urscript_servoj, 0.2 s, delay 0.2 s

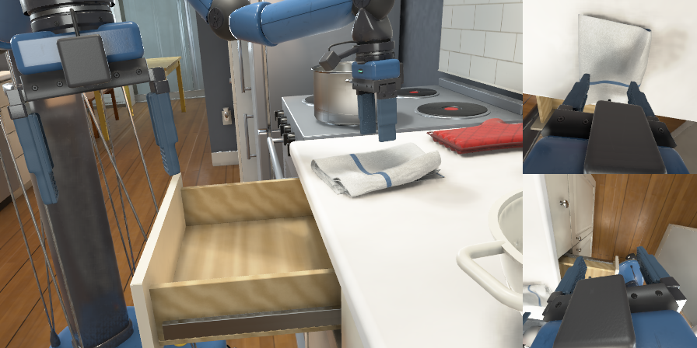R joints 6 45 66 0 -104 19, 697 -282 1081, 12 -1 -99, -43 -90 -4, 94. L joints 3 40 59 2 -94 50, 680 238 993, 8 -3 -100, 79 -61 9, 70. Torso joints 791. Camera 1048 -461 1206, -64 68 -35, 74 67 -7
servoj([0.1088, 0.7864, 1.1466, 0.0030, -1.8100, 0.3403]) # right
rq_move(0) # right
servoj([0.0509, 0.7008, 1.0306, 0.0354, -1.6488, 0.8680]) # left
rq_move(64) # left
set_torso([0.791])

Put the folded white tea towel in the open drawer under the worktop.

servoj([0.1091, 0.7870, 1.1445, 0.0026, -1.8085, 0.3401]) # right
servoj([0.0966, 0.6232, 1.1561, 0.0226, -1.7499, 0.8148]) # left
